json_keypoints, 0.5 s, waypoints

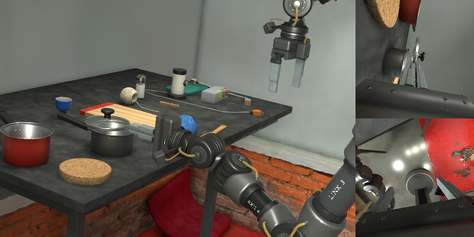R 457 -10 241, 0 0 -100, 0 -100 0, 110. L 707 267 99, 99 13 0, 0 0 100, 1. Camera -240 1331 555, 58 -76 -28, -77 -63 11
{"right": {"points": [457.4, -9.6, 361.1, 457.3, 55.5, 241.1, 457.3, -74.5, 241.1]}, "left": {"points": [587.9, 251.9, 98.8, 707.0, 267.2, 109.4, 707.0, 267.2, 88.0]}}

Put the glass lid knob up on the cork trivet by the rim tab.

{"right": {"points": [457.0, -9.1, 361.3, 456.9, 55.9, 241.3, 457.0, -74.1, 241.3]}, "left": {"points": [538.0, 350.6, 74.3, 657.0, 365.8, 84.9, 657.1, 365.8, 64.9]}}
